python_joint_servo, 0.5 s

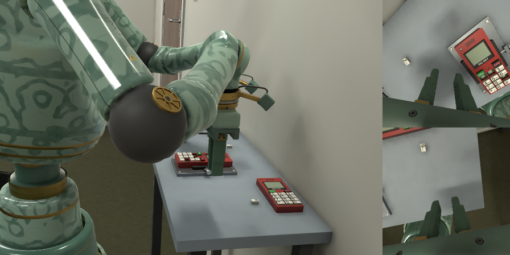R joints 40 46 -53 125 100 -128 108, 358 -208 879, 1 -1 -100, 1 -100 1, 20. L joints 45 16 -55 98 92 -135 57, 431 77 850, 0 0 -100, -78 -63 0, 27. Torso joints 348. Base. Camera 160 -924 1196, 19 93 -31, 98 -18 6
right.servo_j([0.699, 0.801, -0.928, 2.184, 1.754, -2.240, 1.885])
right.gripper.move(0.020)
left.servo_j([0.787, 0.283, -0.954, 1.704, 1.608, -2.361, 1.002])
left.gripper.move(0.027)
torso.move(0.348)
base.move(0.000, 0.000, 0.000)

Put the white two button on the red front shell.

right.servo_j([0.698, 0.800, -0.928, 2.183, 1.752, -2.239, 1.883])
left.servo_j([0.797, 0.330, -0.824, 1.513, 1.489, -2.216, -0.064])
